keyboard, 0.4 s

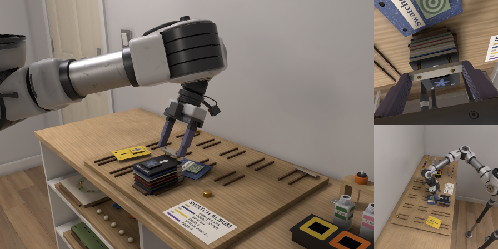R -46 342 829, -37 88 -30, 63 0 -78, 74. Base. Camera 448, -1 32 95, 100 2 0

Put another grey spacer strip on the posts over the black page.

> f4 x10
